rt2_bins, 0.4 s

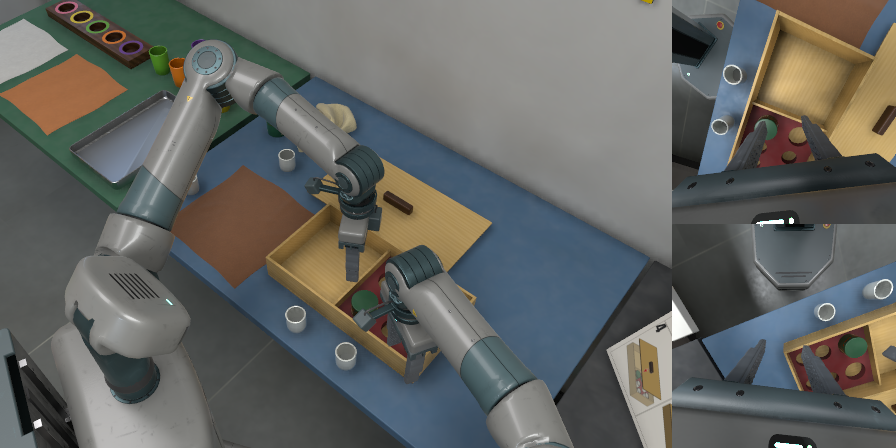R 471 -68 134, 1 0 -100, 16 99 0, 67. L 508 167 121, 0 0 -100, 63 78 0, 64. Base. Camera 118 -486 1153, 30 56 -77, 88 -48 -1

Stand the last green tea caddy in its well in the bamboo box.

0 94 197 122 128 128 128 122 138 200 127 128 127 128 121 128 128 128
